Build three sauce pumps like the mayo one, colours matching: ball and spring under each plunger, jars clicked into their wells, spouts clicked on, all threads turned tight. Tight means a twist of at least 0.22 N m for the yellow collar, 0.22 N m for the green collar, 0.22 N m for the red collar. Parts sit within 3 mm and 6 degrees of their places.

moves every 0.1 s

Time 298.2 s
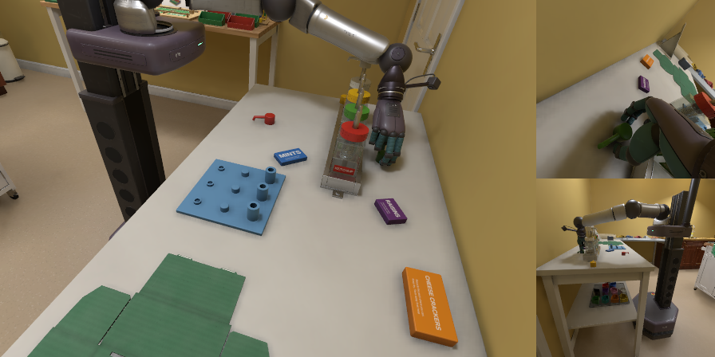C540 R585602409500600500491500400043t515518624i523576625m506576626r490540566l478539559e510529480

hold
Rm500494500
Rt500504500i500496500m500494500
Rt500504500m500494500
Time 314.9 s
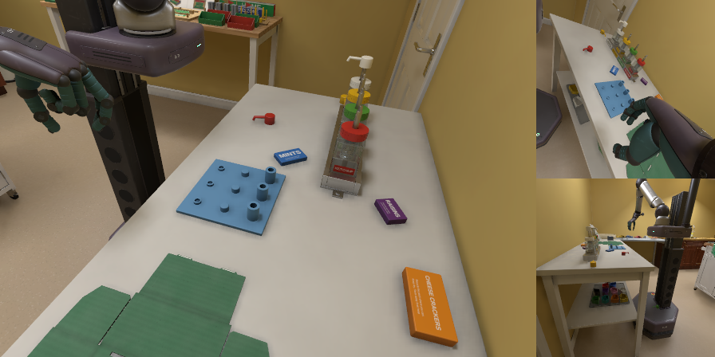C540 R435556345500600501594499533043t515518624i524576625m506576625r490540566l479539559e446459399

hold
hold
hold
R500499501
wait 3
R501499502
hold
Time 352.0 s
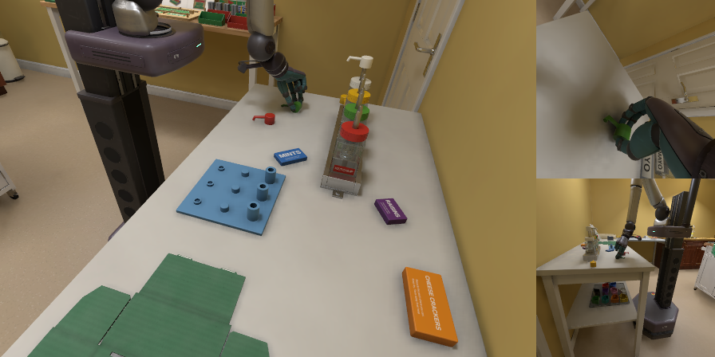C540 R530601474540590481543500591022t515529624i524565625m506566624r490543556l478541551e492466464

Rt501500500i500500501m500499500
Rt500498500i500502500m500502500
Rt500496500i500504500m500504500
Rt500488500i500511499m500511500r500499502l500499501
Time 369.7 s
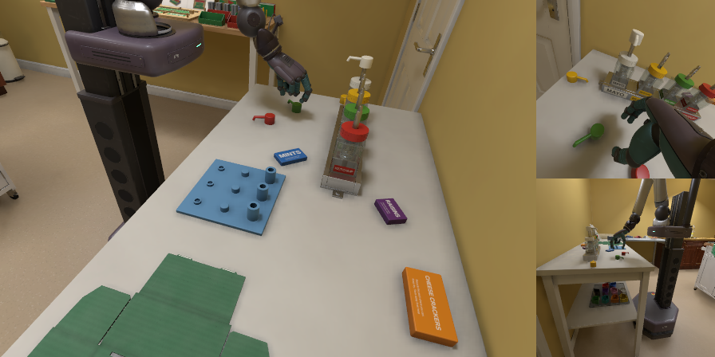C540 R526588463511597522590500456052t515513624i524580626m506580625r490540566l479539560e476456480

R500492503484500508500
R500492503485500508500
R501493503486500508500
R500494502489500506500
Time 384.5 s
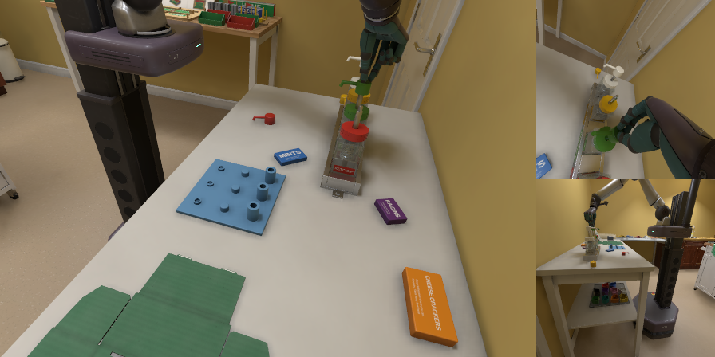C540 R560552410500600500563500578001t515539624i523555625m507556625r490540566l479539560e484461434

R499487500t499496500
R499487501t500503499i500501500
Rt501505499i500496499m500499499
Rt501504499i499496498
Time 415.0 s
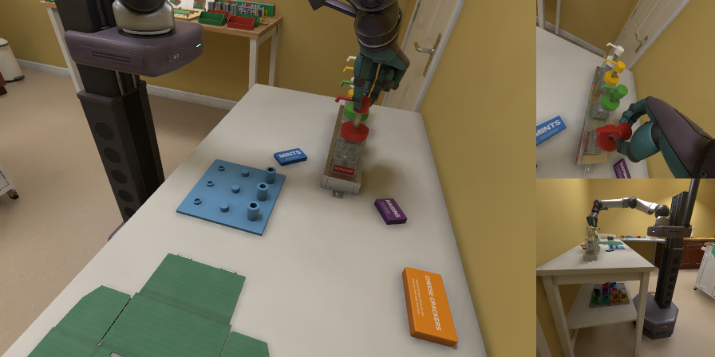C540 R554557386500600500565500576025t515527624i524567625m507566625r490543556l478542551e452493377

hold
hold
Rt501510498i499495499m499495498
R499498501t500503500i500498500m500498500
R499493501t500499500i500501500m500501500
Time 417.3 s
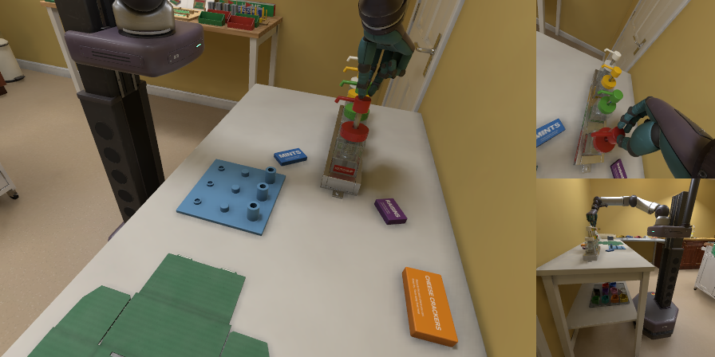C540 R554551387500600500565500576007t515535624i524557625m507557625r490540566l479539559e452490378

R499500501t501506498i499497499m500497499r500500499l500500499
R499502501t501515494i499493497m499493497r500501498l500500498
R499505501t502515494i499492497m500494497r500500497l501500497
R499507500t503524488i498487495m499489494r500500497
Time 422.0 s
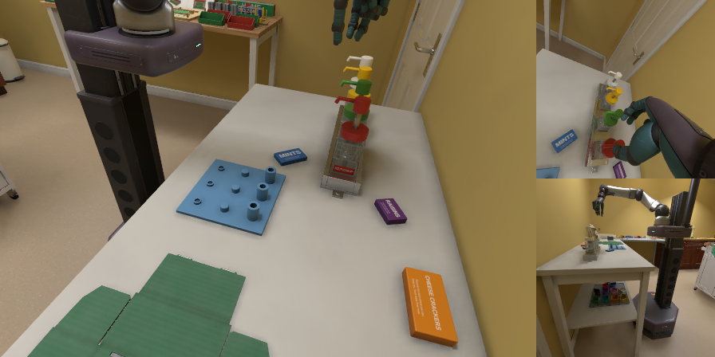C540 R540529394500600500565500576045t515517625i524577626m507577625r490540566l478539560e438476382

done
